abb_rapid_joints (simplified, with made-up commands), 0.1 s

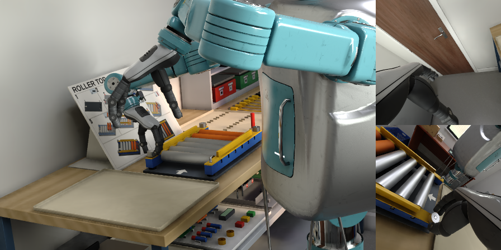R joints 53 63 -55 44 -81 106 31, 339 -555 70, 0 0 -100, -59 81 0, 29, tips 15 24 124, 21 68 125, 5 69 126. L joints 111 33 -86 128 71 -95 94, 412 89 336, 0 0 -100, -100 0 0, 96, tips 15 12 123, 21 -106 124, 4 -106 125. Torso joints 359. Base. Camera 537 1235 623, -17 -95 -26, -98 19 -8
T_ROB_R: MoveAbsJ [52.7,63.2,-55.5,43.9,-80.6,106.2,30.6], v10, fine, tool0;
T_ROB_R: g_MoveTo 29.5;
T_ROB_R: Set_thumb [14.9,24.2,124.5];
T_ROB_R: Set_index [21.5,68.2,125.4];
T_ROB_R: Set_middle [4.5,69.2,125.6];
T_ROB_L: MoveAbsJ [111.0,33.5,-86.0,128.4,71.4,-94.8,93.6], v10, fine, tool0;
T_ROB_L: g_MoveTo 96.0;
T_ROB_L: Set_thumb [15.2,12.0,123.1];
T_ROB_L: Set_index [21.2,-105.7,124.2];
T_ROB_L: Set_middle [4.1,-106.2,125.3];
Set_torso [359.5];
Set_base [0.0,0.0,0.0];

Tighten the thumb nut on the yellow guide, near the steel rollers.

T_ROB_R: g_MoveTo 26.6;
T_ROB_R: Set_thumb [14.9,26.2,124.5];
T_ROB_R: Set_index [21.5,66.2,125.4];
T_ROB_R: Set_middle [4.5,67.2,125.6];
